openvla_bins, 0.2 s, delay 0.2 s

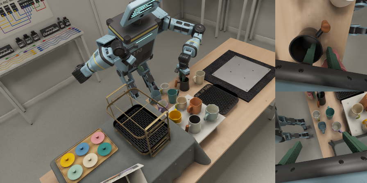R -5 -166 1319, 52 39 76, 57 51 -64, 110. L 362 -105 1683, 5 70 71, -49 -60 63, 30. Base. Camera 1237, -16 -70 -69

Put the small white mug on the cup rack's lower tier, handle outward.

136 129 136 129 131 130 234 127 124 124 128 128 128 69 128 128 128
